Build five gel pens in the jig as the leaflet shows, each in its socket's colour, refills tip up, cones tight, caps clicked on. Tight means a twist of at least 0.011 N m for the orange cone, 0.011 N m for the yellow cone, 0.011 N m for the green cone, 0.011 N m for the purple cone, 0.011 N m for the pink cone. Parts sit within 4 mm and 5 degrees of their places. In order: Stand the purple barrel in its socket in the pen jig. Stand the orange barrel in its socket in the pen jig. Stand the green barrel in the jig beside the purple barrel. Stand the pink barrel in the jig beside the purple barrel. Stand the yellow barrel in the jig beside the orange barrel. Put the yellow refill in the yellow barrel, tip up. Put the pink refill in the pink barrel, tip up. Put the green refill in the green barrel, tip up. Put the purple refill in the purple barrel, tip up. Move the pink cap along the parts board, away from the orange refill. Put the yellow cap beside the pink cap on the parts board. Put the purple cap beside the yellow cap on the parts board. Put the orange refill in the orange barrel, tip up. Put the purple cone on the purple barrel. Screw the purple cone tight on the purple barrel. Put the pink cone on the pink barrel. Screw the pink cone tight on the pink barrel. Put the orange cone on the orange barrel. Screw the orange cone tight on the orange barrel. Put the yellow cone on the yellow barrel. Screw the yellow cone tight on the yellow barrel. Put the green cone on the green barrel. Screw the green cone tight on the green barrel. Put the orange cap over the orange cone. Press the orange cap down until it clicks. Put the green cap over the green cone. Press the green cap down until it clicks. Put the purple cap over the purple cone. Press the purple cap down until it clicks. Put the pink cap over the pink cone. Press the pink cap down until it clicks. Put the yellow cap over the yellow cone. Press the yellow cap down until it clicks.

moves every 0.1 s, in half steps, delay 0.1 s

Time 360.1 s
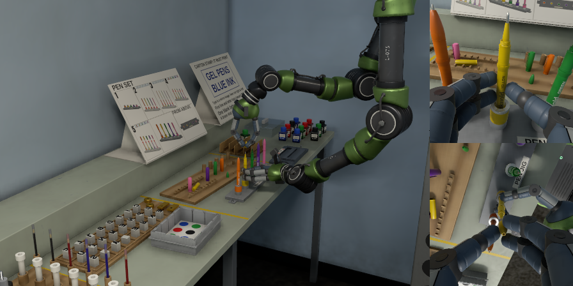C517 R528633656500600498600500498001t500490645i512510647m488506646e630586676 L530660656412517544544500590007t500513646i512488647m488488647e622591578

hold
hold
hold
hold
R501510499t500503499i500496498m500499499 Li500504499m500503499
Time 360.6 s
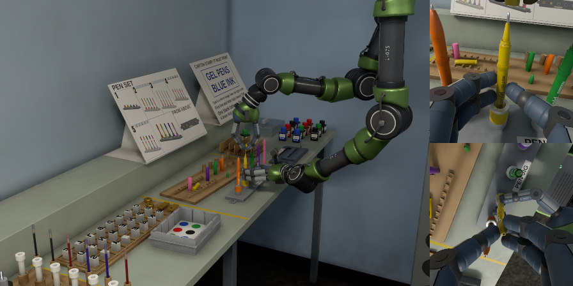C517 R529635656500600500600500501001t500490645i512510647m488506646e630586676 L530660656412517544544500590007t500512646i512488647m488488647e622591578

R500522497499500501500 Lt500496499m500504499
R500532497m500499500
R501532499i500497499 Li500504498
R503530500 Lt500495498
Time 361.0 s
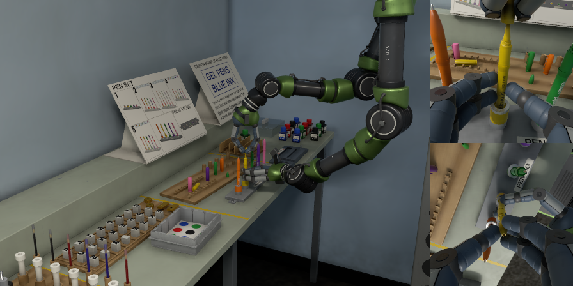C517 R528638656500600500600500501000t500491645i512509646m488506645e630586676 L530660656412517544544500590007t500513646i512488647m488489647e622591578

R503524500
hold
R503506500500504500500
R500502500500530500500
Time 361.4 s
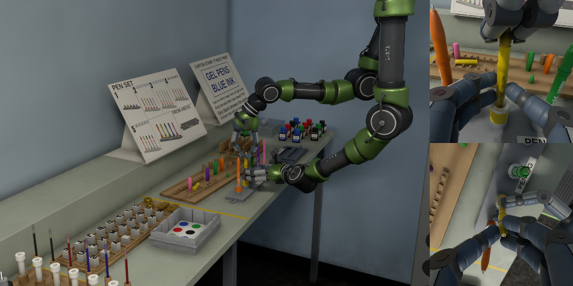C517 R528642656500600500600500501000t500491645i512509646m488505646e630586676 L531660656412517544544500590007t500512645i512488646m488489647e622591578

R499500501500562500500
R497500503500598500500
R496500504500624500500
R497500506500638500500i500496499m500499500
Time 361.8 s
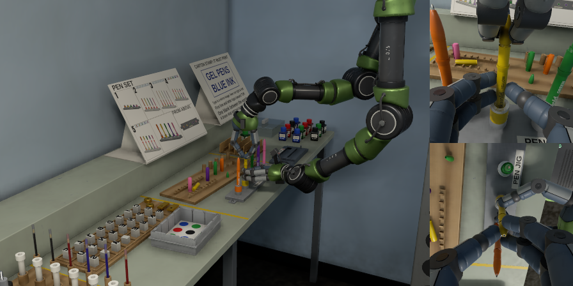C517 R528643656500600499594499465000t500491645i512509646m488505646e628585674 L531660656412517544544500590007t500512645i512488646m488489647e622591578

R497498506500644500500t500503499
R500498506499646499500
R501500507494646497500
R504500510483644496500
